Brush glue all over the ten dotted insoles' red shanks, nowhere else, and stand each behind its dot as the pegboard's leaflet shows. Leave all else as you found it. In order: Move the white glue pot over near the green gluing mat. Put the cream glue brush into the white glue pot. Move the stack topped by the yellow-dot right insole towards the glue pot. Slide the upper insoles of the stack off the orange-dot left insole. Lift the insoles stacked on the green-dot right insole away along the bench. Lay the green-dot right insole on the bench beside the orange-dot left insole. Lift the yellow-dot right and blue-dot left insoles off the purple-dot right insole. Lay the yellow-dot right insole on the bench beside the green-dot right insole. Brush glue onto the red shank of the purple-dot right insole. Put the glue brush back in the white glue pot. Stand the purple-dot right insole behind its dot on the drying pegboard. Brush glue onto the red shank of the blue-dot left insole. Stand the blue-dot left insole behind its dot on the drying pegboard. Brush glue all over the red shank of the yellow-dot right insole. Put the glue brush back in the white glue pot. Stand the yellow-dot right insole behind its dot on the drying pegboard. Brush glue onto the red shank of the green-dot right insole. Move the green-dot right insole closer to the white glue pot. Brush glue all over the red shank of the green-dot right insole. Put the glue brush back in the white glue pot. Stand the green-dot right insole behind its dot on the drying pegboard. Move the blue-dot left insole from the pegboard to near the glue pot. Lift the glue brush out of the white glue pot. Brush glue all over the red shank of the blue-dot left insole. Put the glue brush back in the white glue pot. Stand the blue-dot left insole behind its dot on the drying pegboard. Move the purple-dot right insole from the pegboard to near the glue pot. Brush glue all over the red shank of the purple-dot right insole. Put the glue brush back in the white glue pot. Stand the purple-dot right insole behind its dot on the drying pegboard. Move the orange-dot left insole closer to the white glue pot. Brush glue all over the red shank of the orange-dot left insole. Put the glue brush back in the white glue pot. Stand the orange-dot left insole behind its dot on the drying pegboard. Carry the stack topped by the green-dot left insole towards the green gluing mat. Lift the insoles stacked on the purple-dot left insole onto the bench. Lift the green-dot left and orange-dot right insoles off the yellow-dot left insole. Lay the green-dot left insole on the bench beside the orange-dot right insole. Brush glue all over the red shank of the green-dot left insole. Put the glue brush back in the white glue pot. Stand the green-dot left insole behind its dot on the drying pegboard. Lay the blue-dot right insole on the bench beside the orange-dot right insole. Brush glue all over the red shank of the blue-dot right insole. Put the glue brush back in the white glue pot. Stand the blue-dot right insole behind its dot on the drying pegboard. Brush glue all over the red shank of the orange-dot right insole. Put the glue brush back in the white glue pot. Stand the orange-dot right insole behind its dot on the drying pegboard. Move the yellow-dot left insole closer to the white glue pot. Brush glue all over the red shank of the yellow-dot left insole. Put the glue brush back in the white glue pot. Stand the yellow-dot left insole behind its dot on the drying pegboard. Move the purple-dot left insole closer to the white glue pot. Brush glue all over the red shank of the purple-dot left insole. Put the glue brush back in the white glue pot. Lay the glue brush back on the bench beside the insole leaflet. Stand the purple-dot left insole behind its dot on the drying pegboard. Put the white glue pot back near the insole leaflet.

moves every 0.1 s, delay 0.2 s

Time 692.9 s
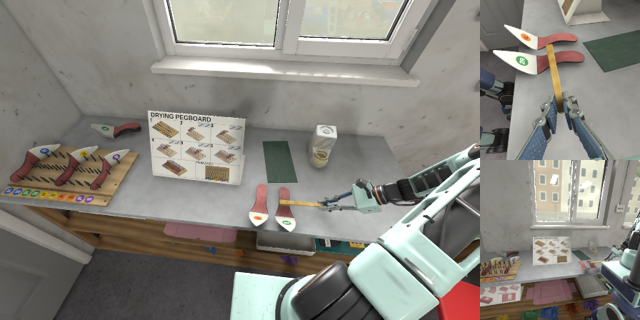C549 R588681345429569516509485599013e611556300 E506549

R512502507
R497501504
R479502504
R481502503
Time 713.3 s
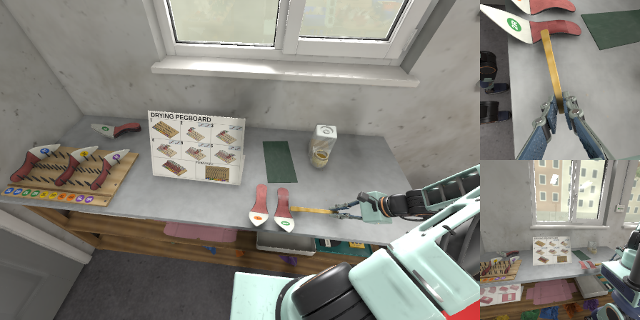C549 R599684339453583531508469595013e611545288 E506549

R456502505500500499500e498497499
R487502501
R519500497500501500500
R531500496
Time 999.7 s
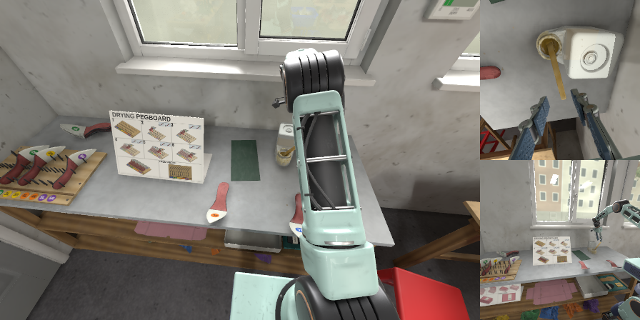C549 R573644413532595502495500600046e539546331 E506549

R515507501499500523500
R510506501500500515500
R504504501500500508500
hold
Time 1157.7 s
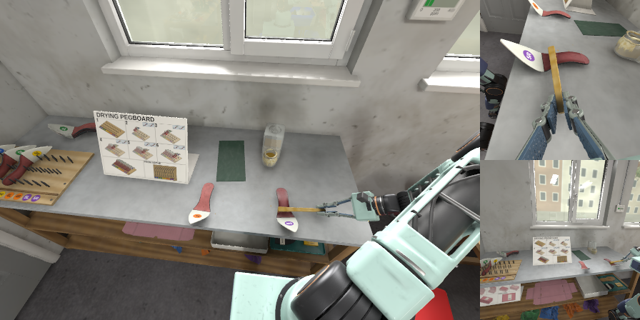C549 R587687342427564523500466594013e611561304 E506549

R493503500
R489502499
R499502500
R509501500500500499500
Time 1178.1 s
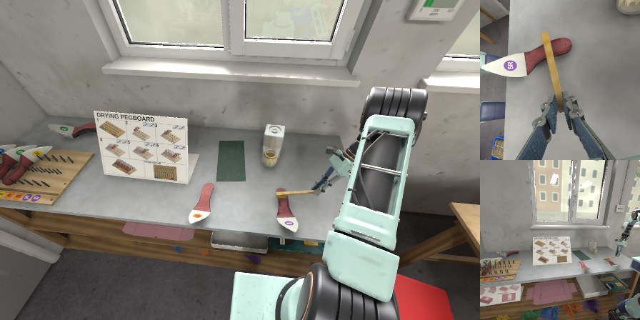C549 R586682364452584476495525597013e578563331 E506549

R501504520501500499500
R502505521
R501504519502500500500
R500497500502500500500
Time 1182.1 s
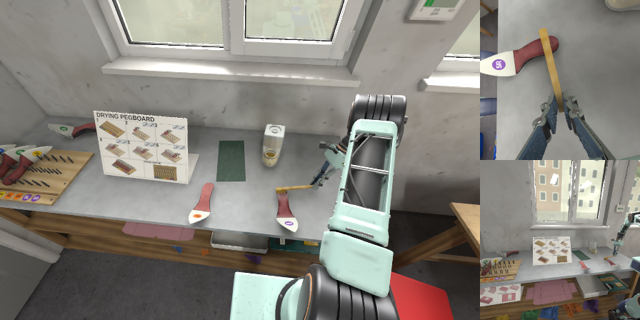C549 R586684372459587474495527596013e575568334 E506549

R503486468509500500500e499451482
R503486456516501501500
R502492457522500501500
R502498458525500501500
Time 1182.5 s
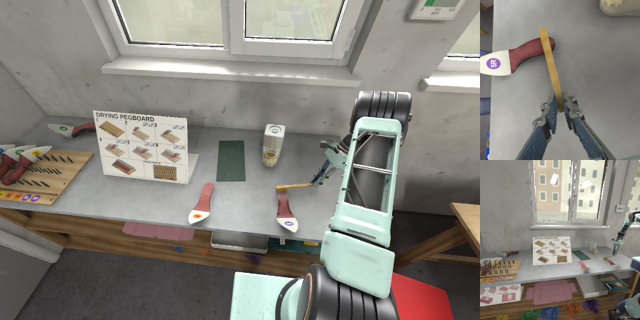C549 R587682370459589481495519598013e575561331 E506549

R501504458524500502500
R501508460522499501500
R500506475514499501500
hold
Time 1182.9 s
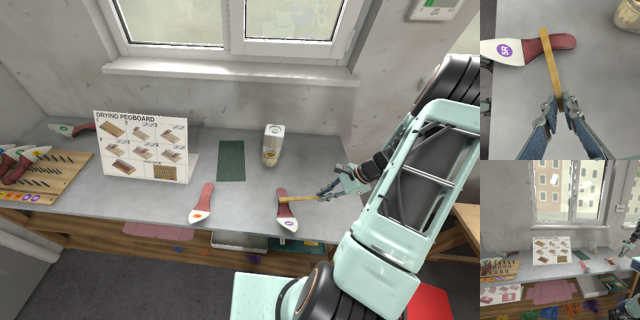C549 R588681352458590514496483598013e588541312 E506549

hold
hold
R502499519490500502500
R503498537479499504500
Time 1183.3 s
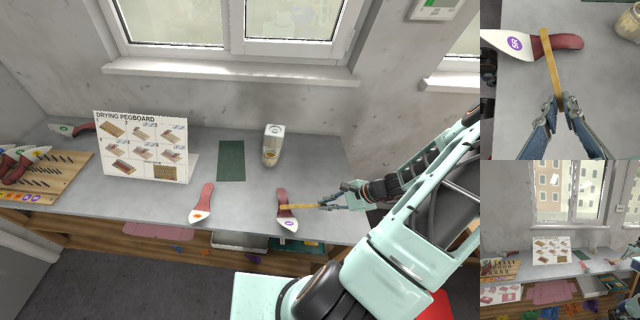C549 R588682345457587524496471596013e596540303 E506549

R502500543472499502500
R501500540471500499500
R502503538476500498500
R502511539485500498500
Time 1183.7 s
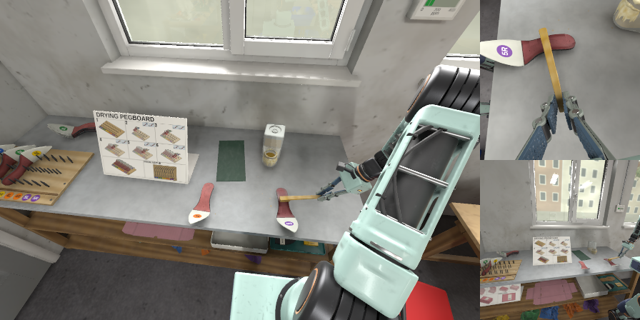C549 R589682357454589501495496600013e585549319 E506549

R494511527494500499500
R483505509
R482501500
R493501499
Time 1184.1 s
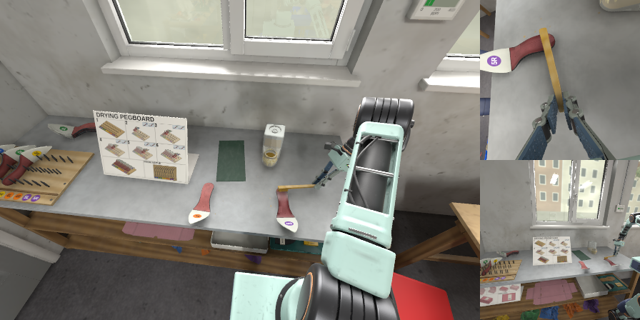C549 R588685373456587478495522597013e578569333 E506549

R506502500500500500500
R517501500
R522500500500500499500
R524500501
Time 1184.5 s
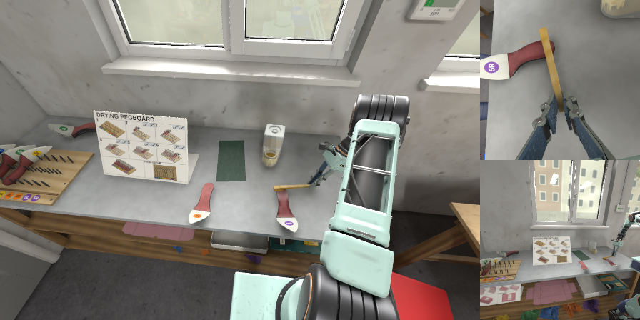C549 R585686373456587479495521598013e576567333 E506549

R511499501
R492497500
R478497499
R474499499
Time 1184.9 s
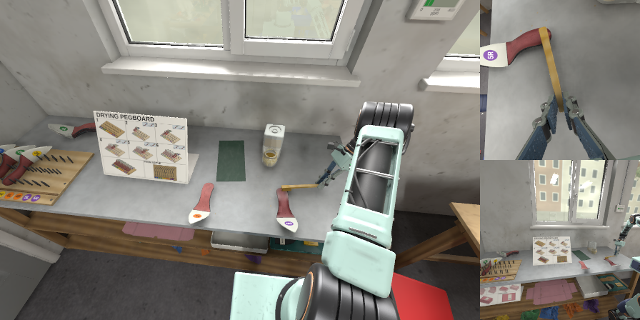C549 R593685373457588479495521598013e580571333 E506549

R482502500
R494503500
R506502500500500499500
R516500501
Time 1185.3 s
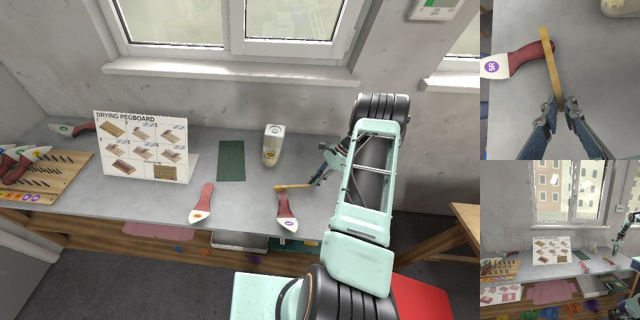C549 R585685373457588479496521598013e575566333 E506549

R522500501
R524500500
R512499500
R491497500
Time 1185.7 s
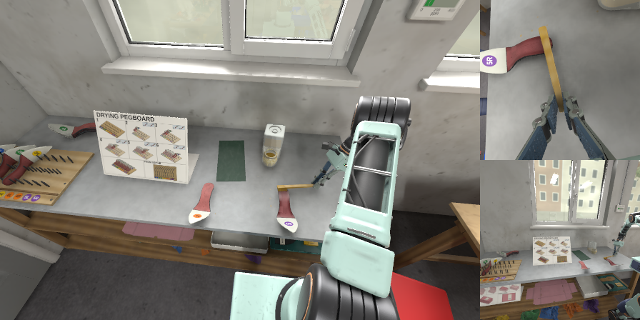C549 R590685373458588479496521598013e578568333 E506549

R477497499500499499500
R474499500
R482502500
R494503500
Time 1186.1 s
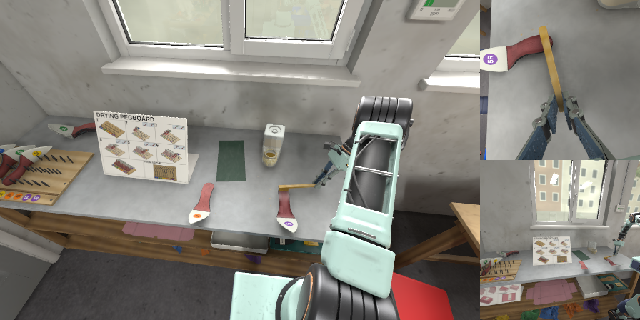C549 R589685373459589479495521598013e577567333 E506549

R507501500500500500500
R517500500500500499500
R522500500
R524501501
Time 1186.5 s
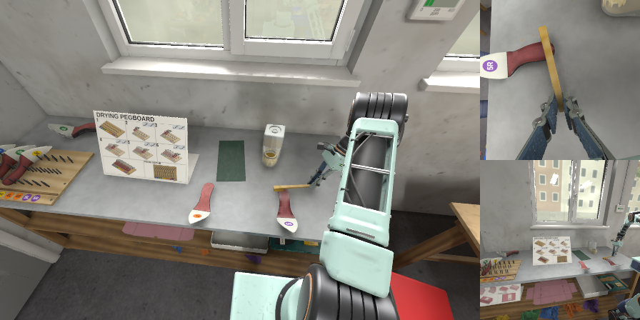C549 R584685373459589478495521598013e575566334 E506549

R511500500500500499500
R491497500
R477496500
R475499500
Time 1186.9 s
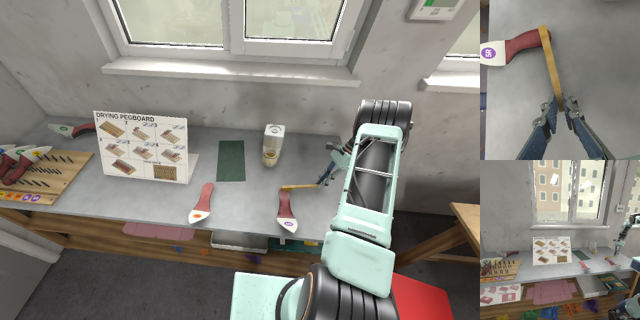C549 R593686373460589478495522598013e578569333 E506549

R483502500
R494502499
R506502500500500500500
R516501500
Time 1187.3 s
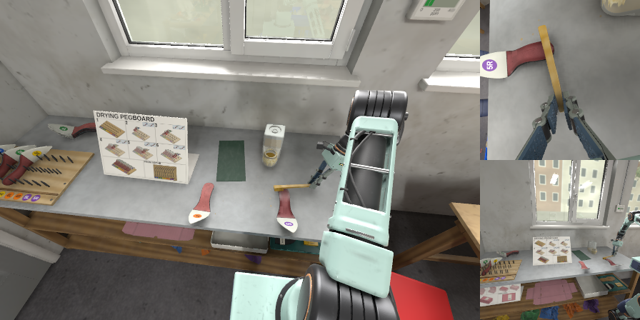C549 R584685373461590479495521598013e573564334 E506549

R523500500
R524500500500500499500
R511499501
R491497500
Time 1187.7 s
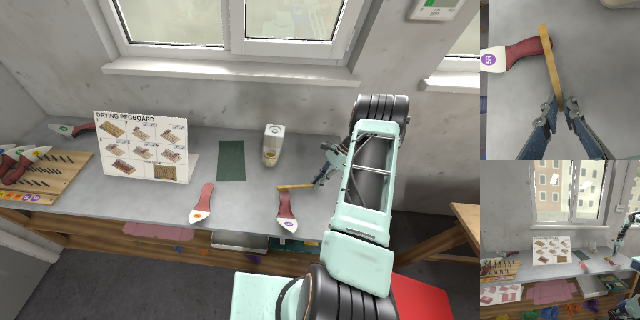C549 R590685373461589478495522598013e576567333 E506549

R478497500
R474499499
R482501500
R495503500
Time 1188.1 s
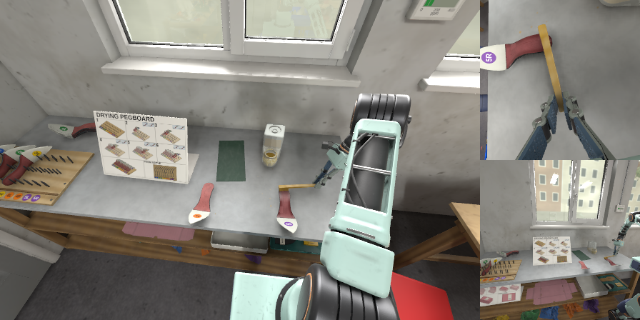C549 R589685373462590479496521598013e575565333 E506549

R507502500500500500500
R516500500
R522500500500500499500
R524501501
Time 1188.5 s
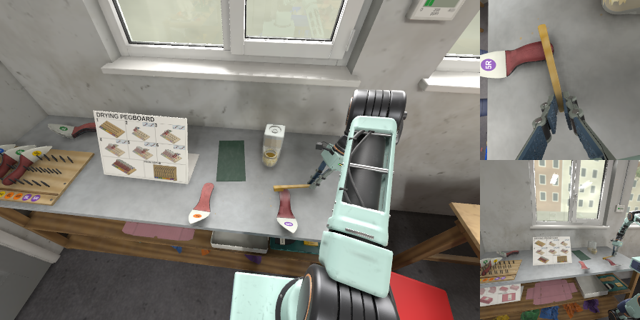C549 R585685373462590478495522598013e573564334 E506549

R511499501
R491497500
R477497499
R474499500e482490504
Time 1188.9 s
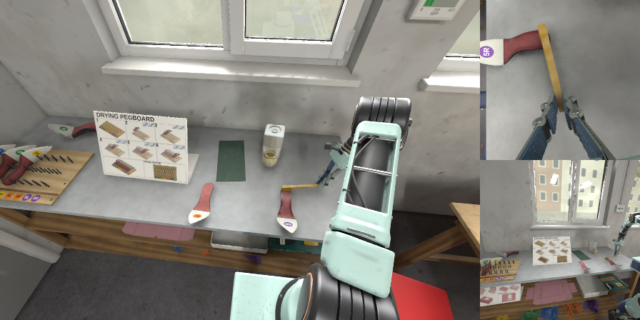C549 R593685373462590478496522598013e577568333 E506549

R482501500
R494502500500499499500
R507502500
R516501500
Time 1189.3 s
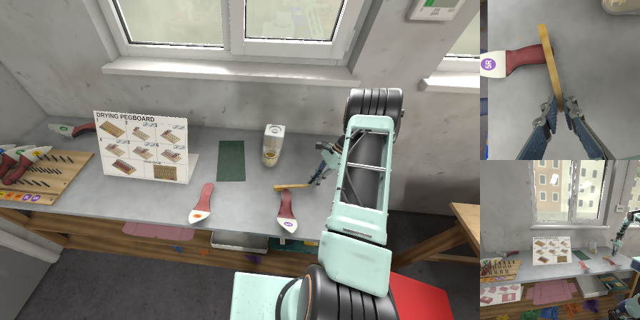C549 R585685373463590479496521598013e571563334 E506549

R522501500
R524500500500500499500
R511499500
R491497500
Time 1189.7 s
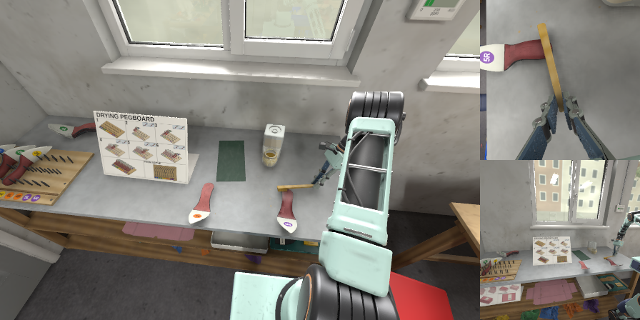C549 R590685373464591478495521598013e574566334 E506549

R478497500
R474499500
R482502500
R494502500
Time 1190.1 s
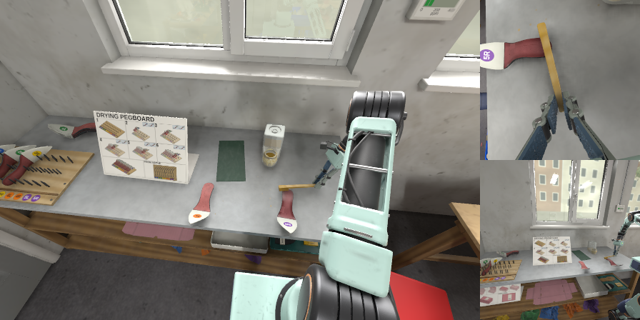C549 R589684373465591479495521598013e573564334 E506549

R507502500500500500500
R516501500
R522500501500500499500
R523501502
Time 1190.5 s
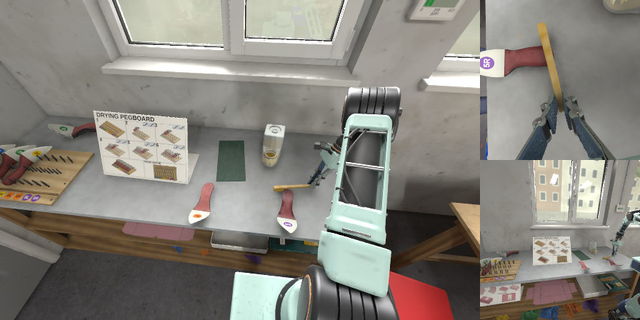C549 R585685373465591478495521598013e571563334 E506549

R513496493501500499500
R497488477503500500500
R487486467511500500500
R487493465520500501500
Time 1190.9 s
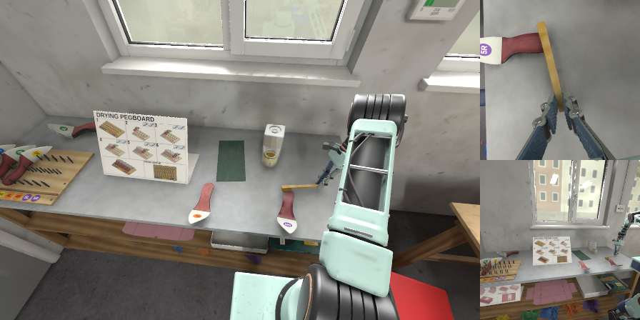C549 R593685372466591478495521598013e574565333 E506549

R491498469521500501500
R495499480513500501500
hold
R499501500
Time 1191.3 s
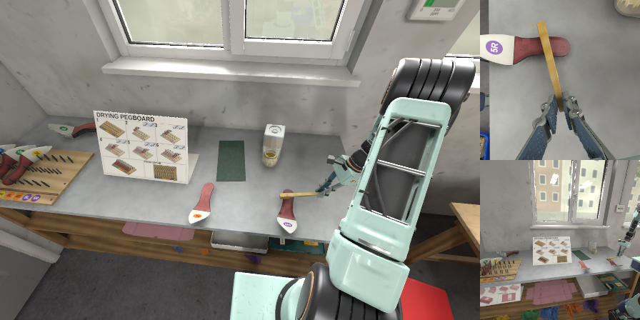C549 R589681358466594502496496600013e578543320 E506549

hold
hold
hold
hold
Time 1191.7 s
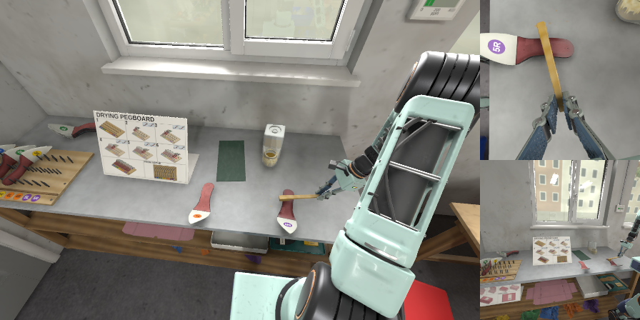C549 R588681356465594505496493600013e580542318 E506549

R501500499
hold
hold
hold
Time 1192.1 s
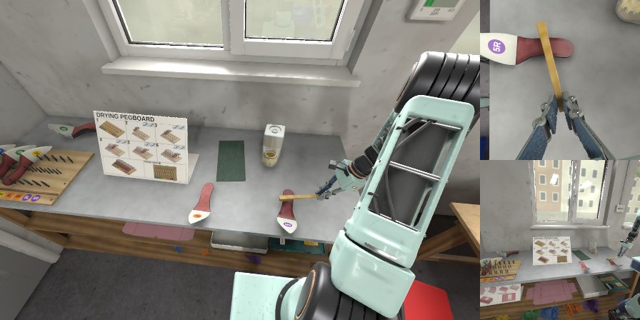C549 R589681356465594505496493600013e580542318 E506549

R499491500
R498480503500500499500
R491471514500500496500
R481468525499500494500
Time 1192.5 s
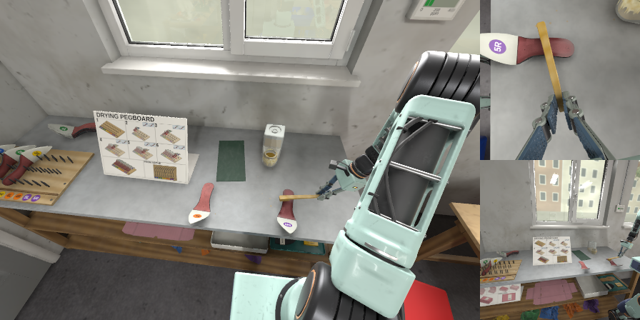C549 R589681356465593505496493600013e579541317 E506549

R477466531498500492500
R476466533498500491500
R477467534499500491500
R476467534499500491500
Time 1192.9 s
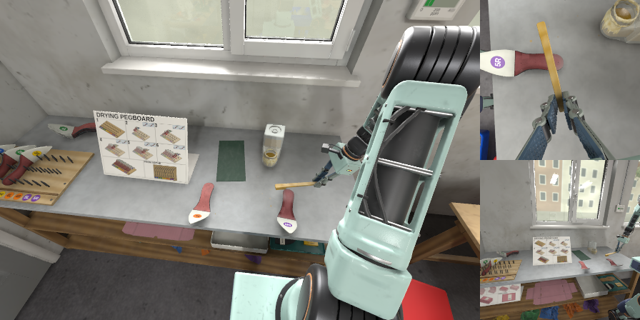C549 R582666365473596504495494600013e566532315 E506549

R477467533499500491500
R477466533499500491500
R477466534499501491500
R477467533499501491500
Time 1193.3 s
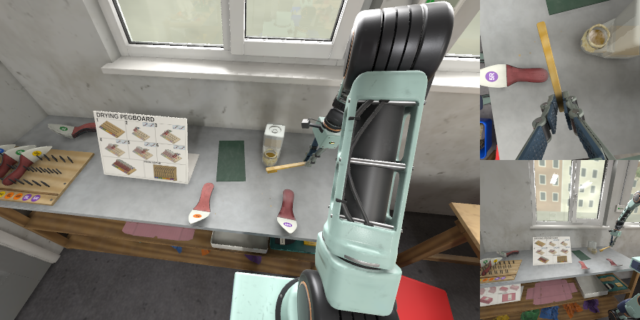C549 R572651380487599503495497600013e550528315 E506549

R477467533499500491500
R478470531499500492500
R483476524499500494500
R489484516500500496500
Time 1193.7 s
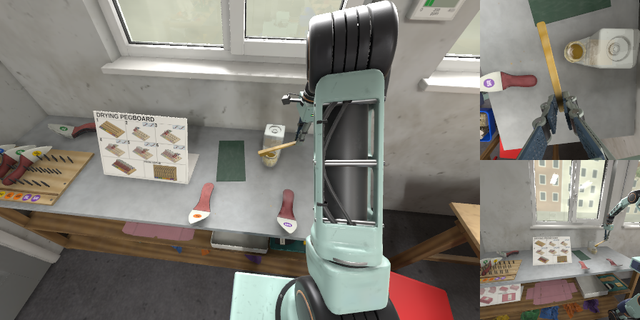C549 R561636395501600501495499600013e538530317 E506549

R495493508500500498500
hold
hold
hold
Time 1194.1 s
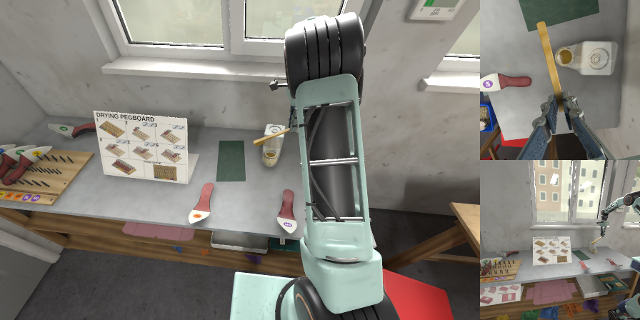C549 R555629402508600500495500600013e533533320 E506549

R499499502501500495500
R498499504501500490500
R496500505500500485500
R496500507500500482500
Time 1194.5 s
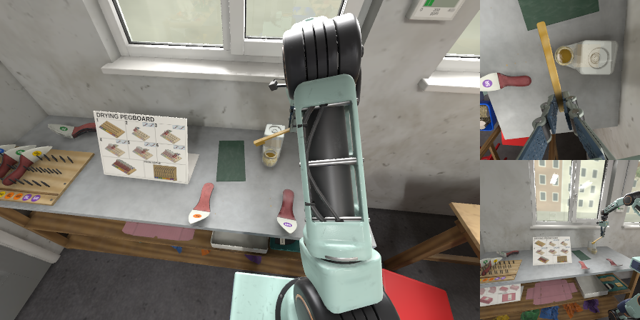C549 R555629403511599501495500600013e531533319 E506549

R496499508501500481500
R496499508501500481500
R496499507501500481500
R495500507501501481500
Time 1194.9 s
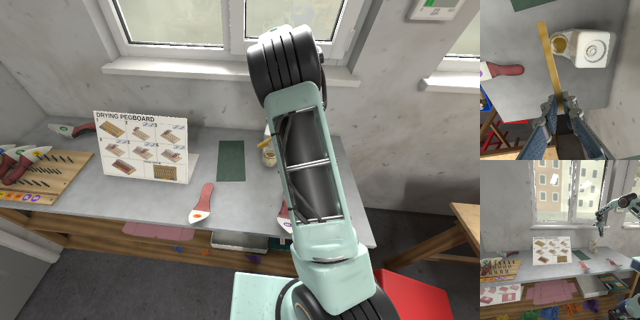C549 R554629405535594502495500600013e520538320 E506549

R495500507501500481500
R495500507501500481500
R496501507501500482500
R495504507501500483500
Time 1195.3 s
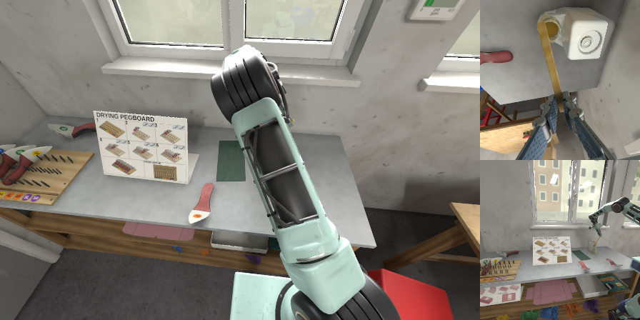C549 R552628408560580503495500600013e507547322 E506549

R495514504500500490500
R496522501500500497500
R498525500500500501500
R499525500500500504500
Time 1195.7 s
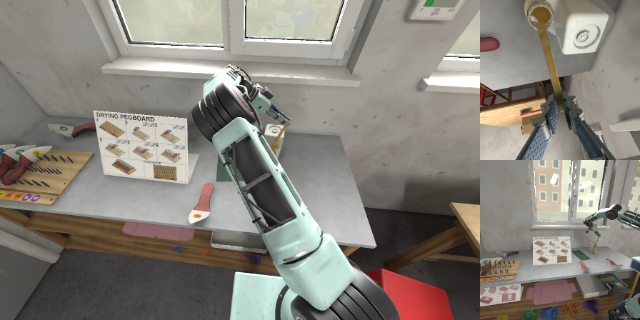C549 R550630411576565504495499600013e498560324 E506549

R501524501500500506500
R504522500500499507500
R505519500500499508500
R506517500500500508500
